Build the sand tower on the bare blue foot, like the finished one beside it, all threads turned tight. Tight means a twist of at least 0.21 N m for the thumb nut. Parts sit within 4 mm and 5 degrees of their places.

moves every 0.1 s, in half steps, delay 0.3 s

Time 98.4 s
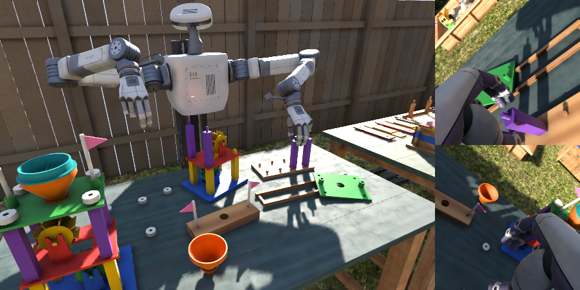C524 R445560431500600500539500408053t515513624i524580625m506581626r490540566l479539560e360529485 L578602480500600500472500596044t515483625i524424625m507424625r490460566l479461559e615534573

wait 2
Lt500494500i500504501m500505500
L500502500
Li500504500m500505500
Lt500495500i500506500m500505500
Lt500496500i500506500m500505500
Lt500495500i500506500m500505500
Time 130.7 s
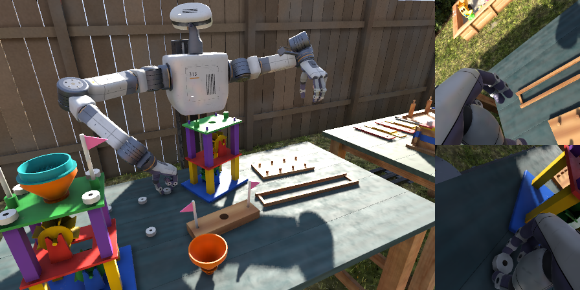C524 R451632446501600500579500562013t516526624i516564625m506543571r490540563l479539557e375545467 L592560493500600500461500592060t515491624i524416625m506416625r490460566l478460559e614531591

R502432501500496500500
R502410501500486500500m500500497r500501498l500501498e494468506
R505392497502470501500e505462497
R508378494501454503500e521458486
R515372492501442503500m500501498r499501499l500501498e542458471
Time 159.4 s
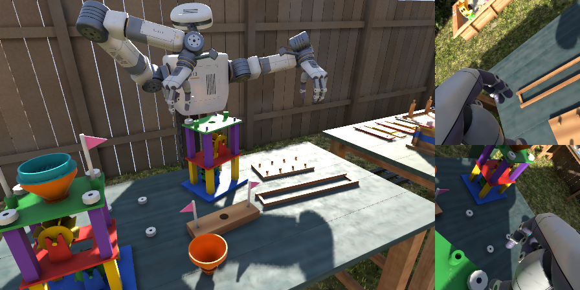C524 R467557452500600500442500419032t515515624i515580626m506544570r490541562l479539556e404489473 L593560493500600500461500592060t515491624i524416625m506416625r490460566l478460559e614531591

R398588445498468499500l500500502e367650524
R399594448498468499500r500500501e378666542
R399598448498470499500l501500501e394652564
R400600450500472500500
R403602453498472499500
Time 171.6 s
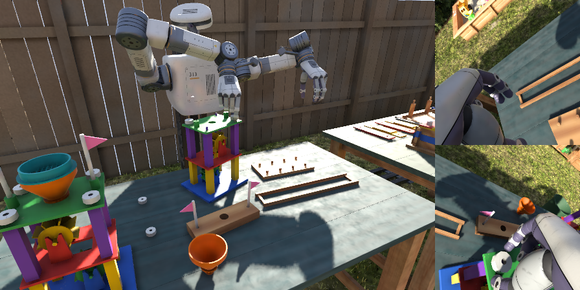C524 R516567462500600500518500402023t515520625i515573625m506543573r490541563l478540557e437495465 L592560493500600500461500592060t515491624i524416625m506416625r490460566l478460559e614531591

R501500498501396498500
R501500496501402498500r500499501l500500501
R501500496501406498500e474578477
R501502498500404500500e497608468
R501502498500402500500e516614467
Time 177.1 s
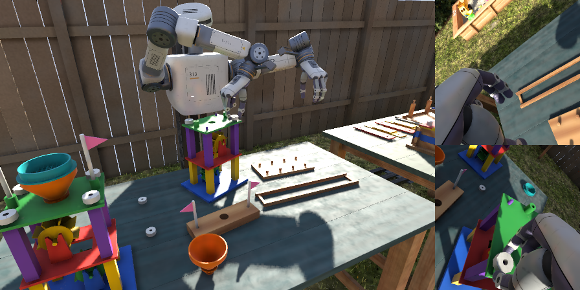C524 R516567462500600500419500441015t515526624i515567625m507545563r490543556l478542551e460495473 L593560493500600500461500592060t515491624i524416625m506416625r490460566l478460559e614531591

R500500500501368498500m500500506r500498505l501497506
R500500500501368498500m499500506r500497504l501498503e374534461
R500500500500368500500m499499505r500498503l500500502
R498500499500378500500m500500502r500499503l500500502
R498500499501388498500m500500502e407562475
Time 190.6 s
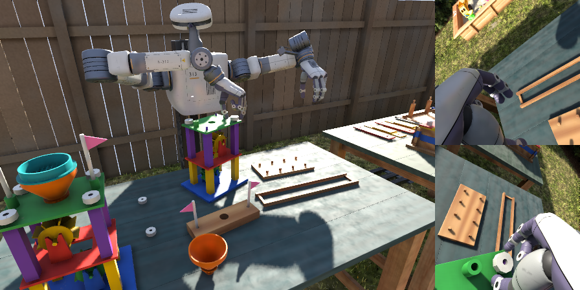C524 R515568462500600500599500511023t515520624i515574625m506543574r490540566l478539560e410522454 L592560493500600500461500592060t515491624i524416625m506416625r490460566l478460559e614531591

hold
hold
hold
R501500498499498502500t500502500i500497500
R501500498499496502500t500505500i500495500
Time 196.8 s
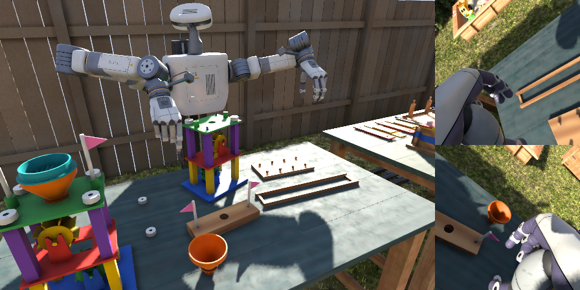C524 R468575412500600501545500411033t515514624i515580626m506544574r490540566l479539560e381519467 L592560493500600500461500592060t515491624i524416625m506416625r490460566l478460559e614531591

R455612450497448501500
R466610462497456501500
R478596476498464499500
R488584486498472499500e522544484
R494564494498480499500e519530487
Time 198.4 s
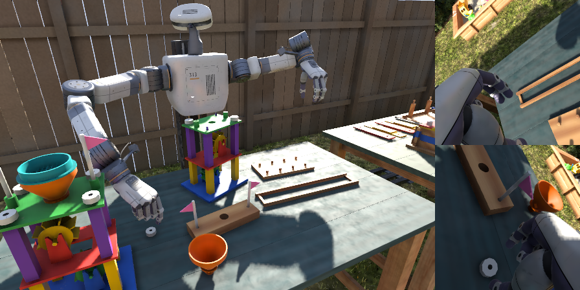C524 R449621392500600500593500462031t515515624i515579626m506544574r490540566l479539560e383547462 L592560493500600500461500592060t515491624i524416625m506416625r490460566l478460559e614531591

R500526500t500504500i500494500
Rt500505500i500494500
Rt500505500i500494500
R500500500t500505500i500494500
Rt500501499i500497499
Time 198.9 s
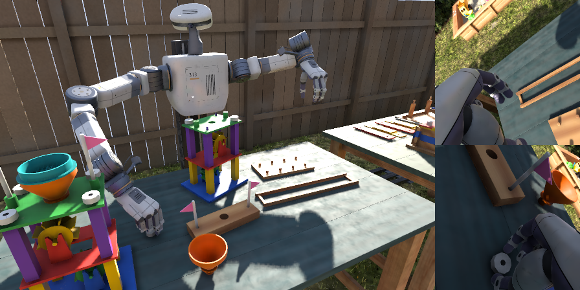C524 R449631392500600500593500462019t515523625i515570626m506544574r490540566l479539560e385552461 L592560493500600500461500592060t515491624i524416625m506416625r490460566l478460559e614531591

Rt500507498i501493498m500500499r500500499l500500499
Rt501512497i502488496m500500497r500500497l500500497
Rt501516496i502486496l501500497
R500492500m500500497r500500497
R500480500i502486496m500500497r500500497l501501497
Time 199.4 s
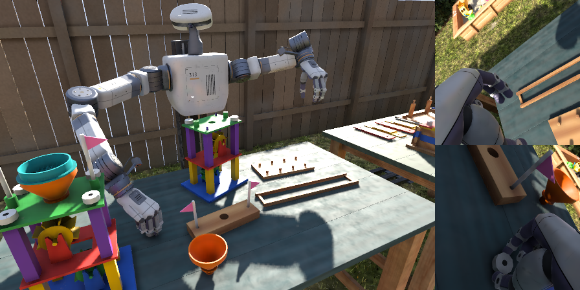C524 R449632392500600500593500462014t515525624i515565625m506544574r490540566l479539559e385552461 L592560493500600500461500592060t515491624i524416625m506416625r490460566l478460559e614531591

R500460500m500500497
R500440500m500500497r500500497l500500498e488470505
R506416506501496498500m500500497r500500497l500500498e486456506
R516394515500488500500
R532382533500476500500m500500497r499501498l500501498
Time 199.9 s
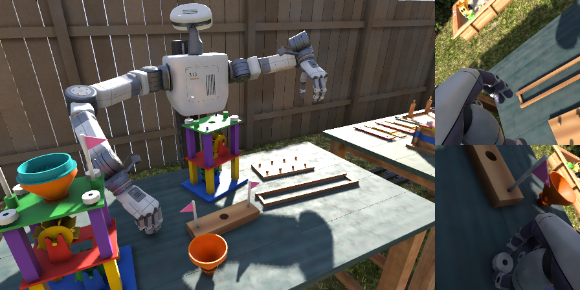C524 R449628392500600500593500462012t515527624i515564625m506544569r491540561l480540555e384551462 L592560493500600500461500592060t515491624i524416625m506416625r490460566l478460559e614531591

R548380548500466500500
R560386563500456500500m500500497r499501498e504462499
R569390569500450500500e517458493
R571392574500448500500m500501498r500501499l500501499
R571398576502446501500
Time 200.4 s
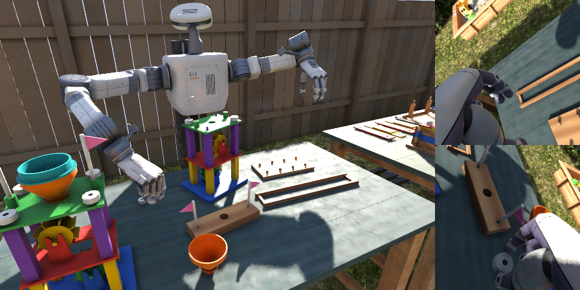C524 R455603398500600500597500475012t515527624i515564625m507544565r490540558l479540552e381540464 L592560493500600500461500592060t515491624i524416625m506416625r490460566l478460559e614531591

R573400581502446501500
R575404582502446501500r500502499e548462481
R575410584502450501500e551458482
R573418583502454501500e553458485
R566438577502462501500
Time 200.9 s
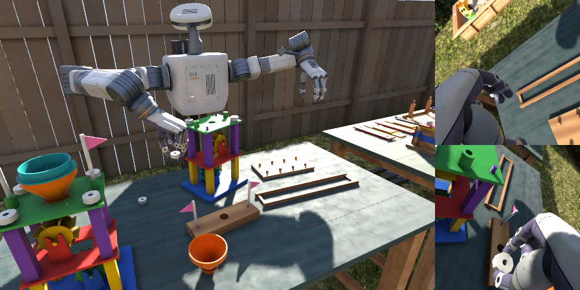C524 R471577416500600499598500519013t515527624i515564625m507545562r490541557l478541551e387532461 L592560493500600500461500592060t515491624i524416625m506416625r490460566l478460559e614531591

R559460566500472500500
R545486552501480498500
R528508532501488498500
R510520514502494501500
R503516505502498501500
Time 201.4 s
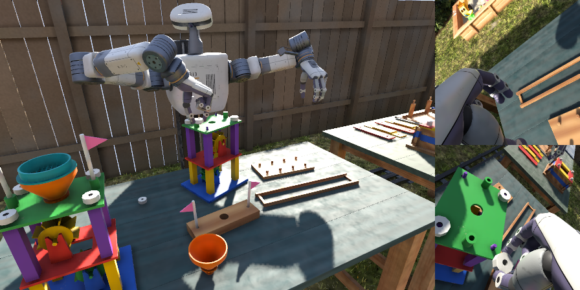C524 R488560435500600499586501552013t515527624i515564625m507545562r490543556l478541551e399523457 L593560493500600500461500592060t515491624i524416625m506416625r490460566l478460559e614531591

hold
hold
hold
R502500501
R504500501
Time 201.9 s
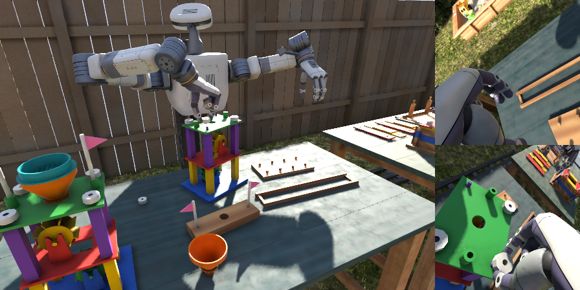C524 R492562440500600500582500557013t515527624i515564625m507545562r490543556l478541551e401524456 L592560493500600500461500592060t515491624i524416625m506416625r490460566l478460559e614531591

R506504502
R503508503
R501512503
R500512500
R501512498
R500512500
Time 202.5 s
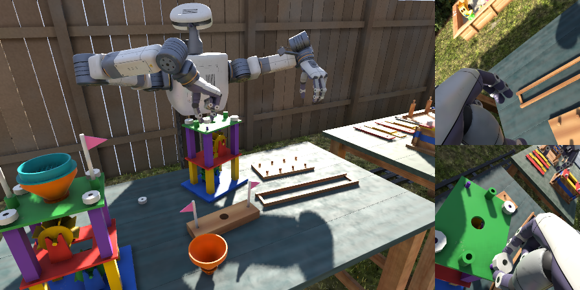C524 R492563440500600500582500557013t515527624i515564625m507545562r490543556l478541551e401524456 L592560493500600500461500592060t515491624i524416625m506416625r490460566l478460559e614531591

R500514500
R498514499e497498501
R498512499
R500506500
hold
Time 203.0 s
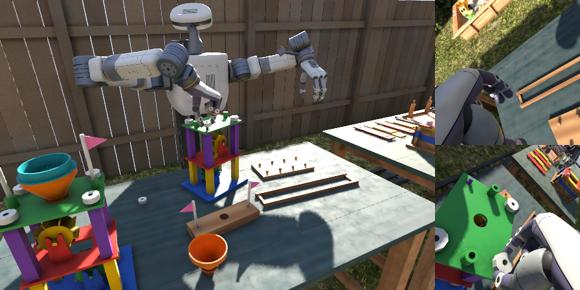C524 R493566440500600500582500557013t515527624i515564625m507545562r490543556l478541551e401526456 L592560493500600500461500592060t515491624i524416625m506416625r490460566l478460559e614531591

hold
R500500500
hold
R500500500500502500500
R500500500500538500500
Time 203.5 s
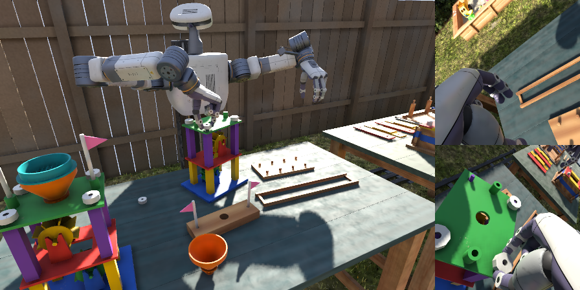C524 R492567440500600500582500557013t515527624i515564625m507545562r490543556l478541551e401526456 L592560493500600500461500592060t515491624i524416625m506416625r490460566l478460559e614531591

R500500500500582500500
R497500501498606499500e438454539
R497500501498604499500
R500500500500598500500e474430538
R502500501501594498500t503514497
R502500501501590498500
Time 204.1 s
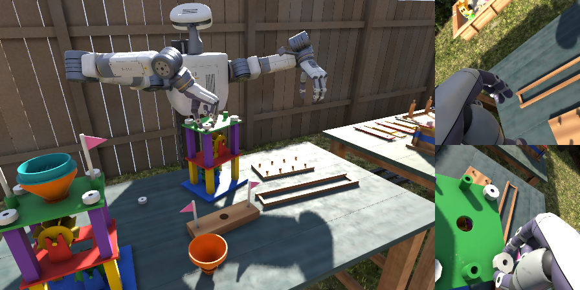C524 R492567440500600500600500509013t514527624i515564625m507545562r490543556l478541551e393522460 L592560493500600500461500592060t515491624i524416625m506416625r490460566l478460559e614531591

R499500502500590500500
R500500500500594500500e536466499
R500500500500598500500e548492481
R503502499500606500500
R503502499502616501500
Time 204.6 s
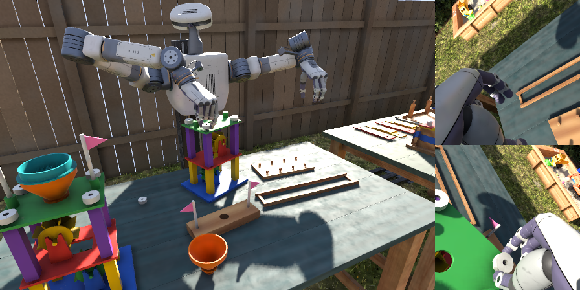C524 R492567440500600500578500437013t515527624i515564625m507545562r490543556l478541551e391507467 L592560493500600500461500592060t515491624i524416625m506416625r490460566l478460559e614531591

R502500501499624502500
R502500501499626502500e625462495
R502502501501626503500e627466504
R500502500502628501500e621474508
R499500502502628501500
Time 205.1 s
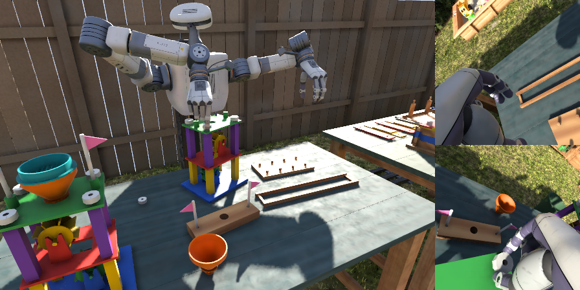C524 R492567440501600500496500400013t515527624i515564625m507545562r490543556l478541551e409500463 L592560493500600500461500592060t515491624i524416625m506416625r490460566l478460559e614531591

R499502502501628503500e599500505
R501502503504626501500e587502510
R503500503502622501500
R503500503502586501500
R500500500502542501500
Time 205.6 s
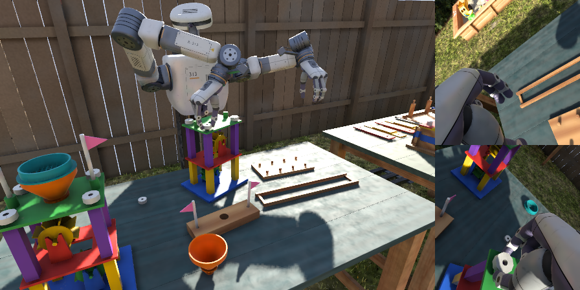C524 R492568440500600499411500455013t515527624i515564625m507545562r490543556l478541551e435496465 L592560493500600500461500592060t515491624i524416625m506416625r490460566l478460559e614531591

R500500500
hold
hold
hold
R500500500500496500500t502512497i501488497
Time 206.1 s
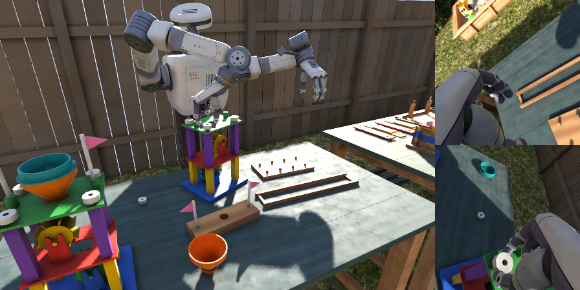C524 R492567440500600500400500503013t515527624i515564625m507545562r490543556l478541551e444498465 L592560493500600500461500592060t515491624i524416625m506416625r490460566l478460559e614531591

R500500500500486500500t501505499i501495499
R498500499500448500500t500499500i500501500e482482509
R499500497500408500500t500497500i501503500
R498498499500382500500t499495500i500504500
R500498500500376500500t499493500i500507500m500499504r500499504l500500502e423478505
R500498500500378500500t500496500m500499506l500499503
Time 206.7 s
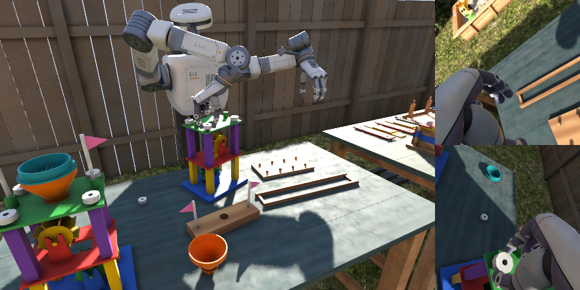C524 R492568440500600500401500489014t516526624i515565626m507545562r490543556l478541551e443497465 L592560493500600500461500592060t515491624i524416625m506416625r490460566l478460559e614531591

R500500500500378500500t500499500i500503500m500500507r500498507l501498506e399496500
R499500502500378500500m500500506
R499500502500376500500m500500506r500501503l500500503e377528498
R498500499501376498500r500500502l500500502
R498500499501380498500r500500502l500500502e382556501
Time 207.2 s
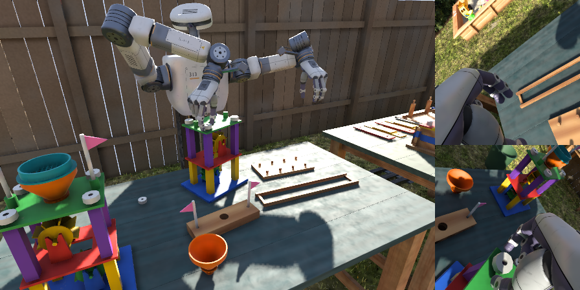C524 R492567440500600500456500410024t515520624i515573626m507544568r490542560l478540554e425493466 L593560493500600500461500592060t515491624i524416625m506416625r490460566l478460559e614531591

R499500497501388498500
R500502500500394500500r500499501
R501502498501402498500r500499501e444556497
R501500498501406498500
R501500496501408498500e479578479
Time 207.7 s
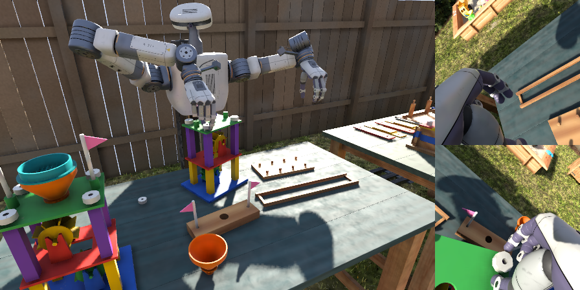C524 R492567440499600500554500416023t515520625i515573626m507544574r490541565l479539559e397503466 L592560493500600500461500592060t515491624i524416625m506416625r490460566l478460559e614531591

R501500498500406500500e496602465
R499502497500402500500e517610459
R499502497500394500500
R498502499500384500500
R502500501500378500500
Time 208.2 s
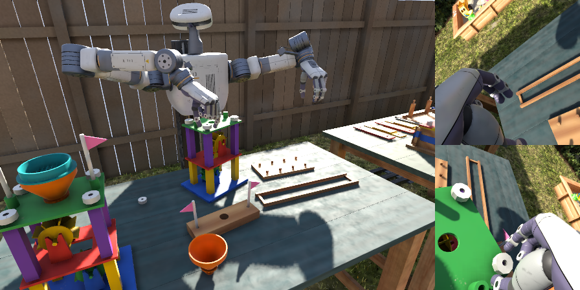C524 R493567440500600500598500480023t515520625i515573626m507544574r490540566l479540559e389520462 L592560493500600500461500592060t515491624i524416625m506416625r490460566l478460559e614531591

R502500501500376500500
R502500501500398500500
R502500501500440500500e554498487
R500500500499478502500
hold
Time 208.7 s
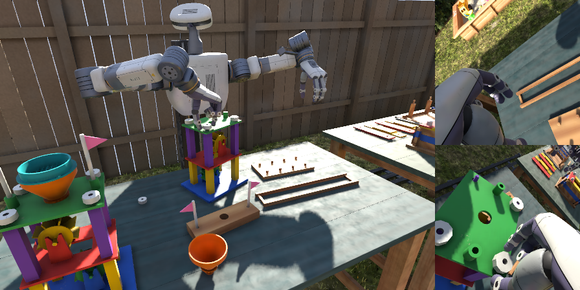C524 R492567440500600500573500569023t515520625i515573626m507544574r490540566l479540559e405534453 L592560493500600500461500592060t515491624i524416625m506416625r490460566l478460559e614531591

hold
Rt500505500i500494500
R501500498500498500500
R498500499500494500500t500505500i500494500
R498500499500494500500t500505500i500494500
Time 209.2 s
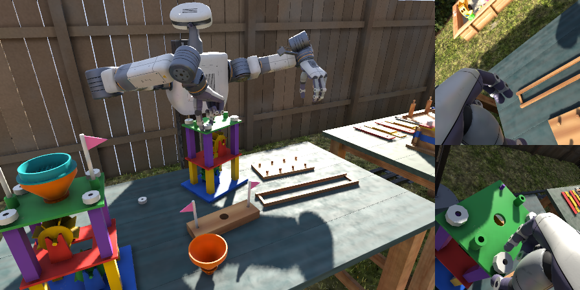C524 R492567440500600500552500586023t515520625i515573626m507544574r490540566l479540559e412534451 L592560493500600500461500592060t515491624i524416625m506416625r490460566l478460559e614531591

R500500500500494500500t500504500i500493500
R500500500500504500500t500501500i500497499
R500500500500542500500t500506498i501492497m500500499r500500499
R498502499497588501500t501512497i502488496m500500497r500500497l500500498e418494521
R496500499498614499500t501516496i502486496
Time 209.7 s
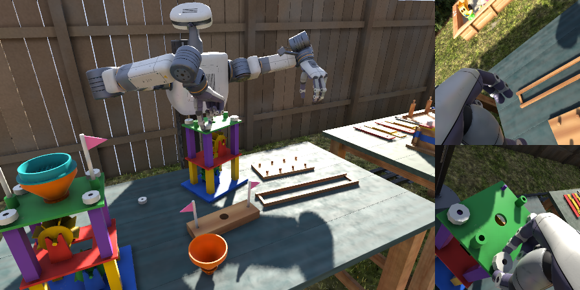C524 R492567440500600500549500587014t515526625i515566626m507544574r490540566l479540559e413534451 L592560493500600500461500592060t515491624i524416625m506416625r490460566l478460559e614531591

R498500499500622500500m500500497r500500497l501500497e403476537
R500498500501616498500i502486496m500500497r500500497
R500500500501608498500t503514496m500500497r500500497l501501498e439456536
R500500500499602497500m500500497r500500497l500500498
R499500502501600498500
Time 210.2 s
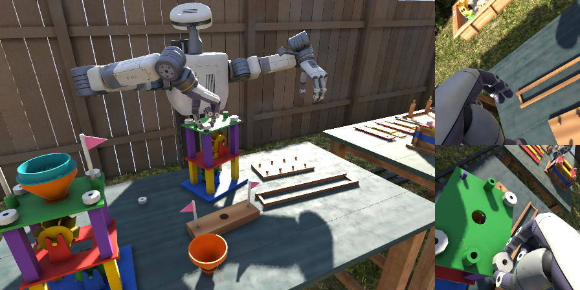C524 R492568440499600499592501539012t514527624i515565625m507544571r490540563l479540557e397532456 L592560493500600500461500592060t515491624i524416625m506416625r490460566l478460559e614531591

R501500503501600498500m500500497r500501497l500500498
R502500501500600500500e520452504
R503500499500602500500m500500497l500501498
R500500500500608500500m500500497r499501498l500501498
R500500500500616500500e586446485
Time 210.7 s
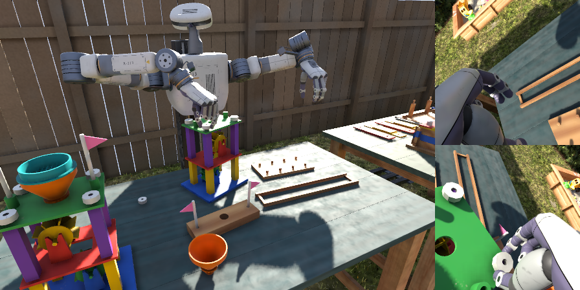C524 R492568440500600500589500455012t515527624i516565625m507544567r490540559l479540554e388522462 L592560493500600500461500592060t515491624i524416625m506416625r490460566l478460559e614531591

R500500500499622502500
R503500499499624502500t503514496m500501500r500502499l500501499e619440493
R502500501500624500500e622452498
R500500500502624501500e618460505
R500500500502622501500e615458515
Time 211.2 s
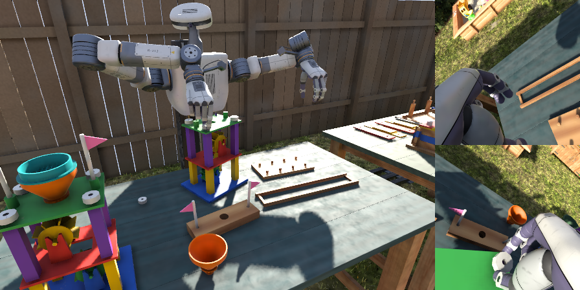C524 R492568440501600500518500402012t515527624i516565625m507544563r490541556l478541551e404510460 L592560493500600500461500592060t515491624i524416625m506416625r490460566l478460559e614531591

R500500500501624503500e613450529
R502500501501624503500e605458532
R502498501502622501500
R500498500500590500500e551506505
R498500499500544500500
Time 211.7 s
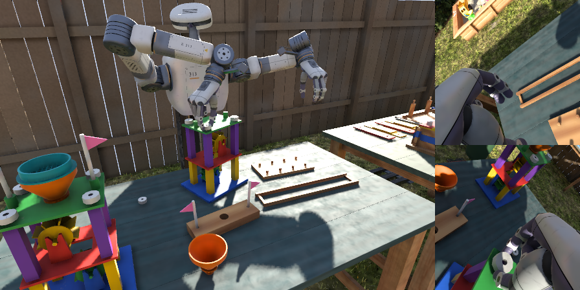C524 R492568439501600500425500434013t515527624i516565625m507545563r490543556l478542551e431499462 L592560493500600500461500592060t515491624i524416625m506416625r490460566l478460559e614531591

hold
hold
hold
R502500501500496500500t502509498i500491498
R502498501500486500500t500502500i500498500
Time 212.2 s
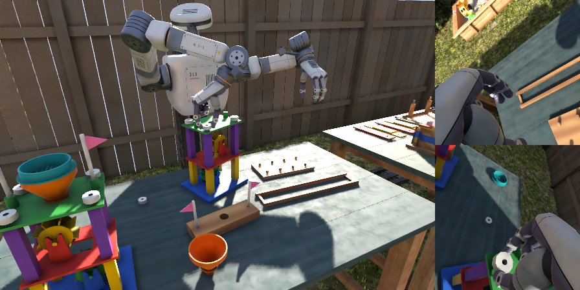C524 R492568440500600499401500488013t515527624i516565625m507545563r490543556l478542551e442498465 L592560493500600500461500592060t515491624i524416625m506416625r490460566l478460559e614531591

R500498500500446500500t500498500i500501500
R500498500500402500500t500496500i501503500e450478506
R499498502500374500500t500494500i501507500m500500501r500499501l500500501
R499498502500368500500t499494500i500507500m500499505r500498504l500498504e406486505
R500500500500368500500t500497500m500500506l500499503
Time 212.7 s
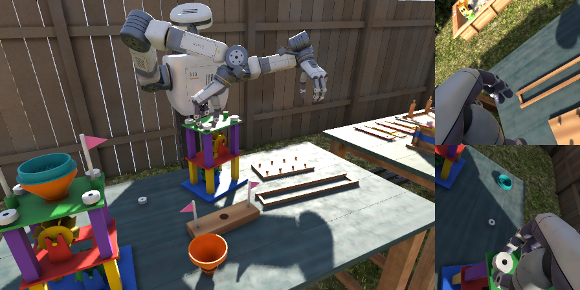C524 R492568440500600500403500475015t515526624i515566626m507545563r490543556l478542551e441497465 L593560493500600500461500592060t515491624i524416625m506416625r490460566l478460559e614531591

R500500500500366500500i499501500m499500506r500499507l500499504e377516500
R500500500500368500500t500501500m499500506r500499505
R497500501500368500500r500500504l501498504e370548502
R498502499500378500500m500499503r500500502
R498502499500388500500r500500502l501499503
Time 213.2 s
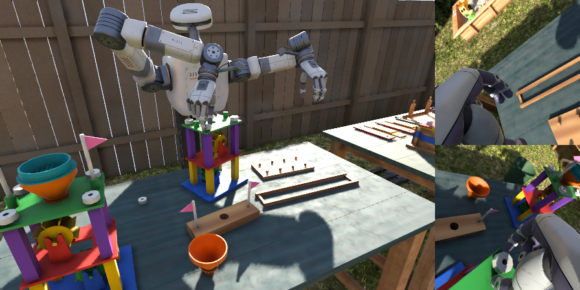C524 R492567440500600500477500403024t515520624i515574626m507545569r490541560l478541554e418495465 L593560493500600500461500592060t515491624i524416625m506416625r490460566l478460559e614531591

R501502498501396498500m500500501e428556503
R501500498503404499500m500500501
R501500498503408499500
R501500498503408499500e484580476
R501500496501404498500e502600465
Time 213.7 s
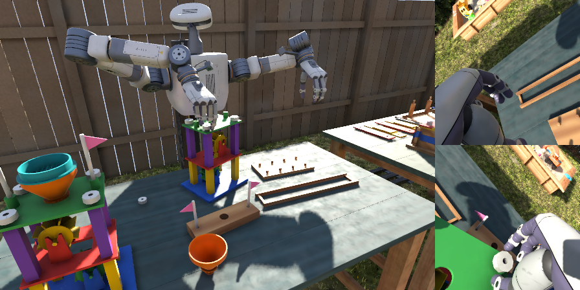C524 R492567440499600499570500429023t515521624i515573626m506543573r490541565l479539559e393508465 L592560493500600500461500592060t515491624i524416625m506416625r490460566l478460559e614531591

R499502497500400500500e526612458
R499502497500390500500e553600456
R500502500500378500500
R502500501500368500500
R504500501500372500500e611506467
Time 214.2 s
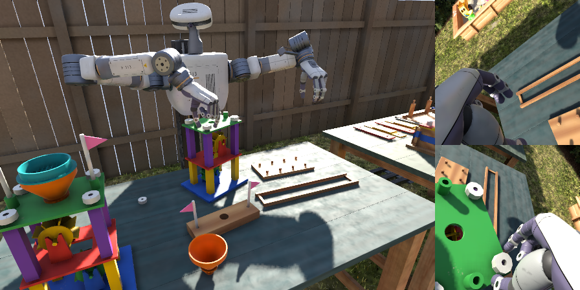C524 R492567440500600500600500500023t515521624i515573626m506543574r490541566l479539559e390527460 L592560493500600500461500592060t515491624i524416625m506416625r490460566l478460559e614531591

R504500501500412500500
R502498501500458500500
hold
hold
hold
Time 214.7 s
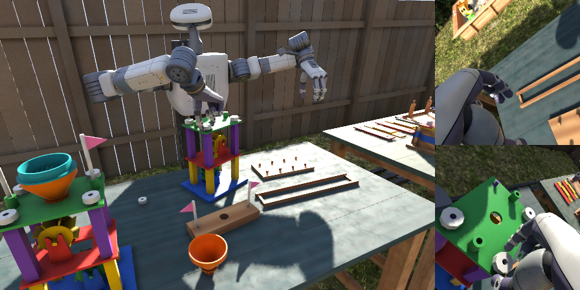C524 R493568440501600500556499583023t515521624i515573626m506543574r490541566l479539559e411537451 L593560493500600500461500592060t515491624i524416625m506416625r490460566l478460559e614531591

R500500500499498502500t500505500i500493499
R500500500499496502500
R498500499500494500500t500505500i500494500
Rt500504500i500496500
R498500499500496500500t500504500i500495500
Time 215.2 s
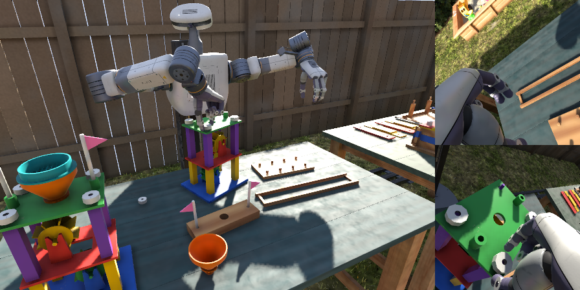C524 R492567440500600500552500586021t515522624i515572626m506543574r490541566l479539559e412537451 L592560493500600500461500592060t515491624i524416625m506416625r490460566l478460559e614531591

R500500500500502500500t500499500i500498500
R500500500499542502500t501505499i501493499m500500499e457492510
R499502497499590502500t501511497i502489497m500500497r500500497l500501498
R496500499498620499500t501515496i502486496l501500497
R496502501499626497500m500500497r500500497l501501497e398482538
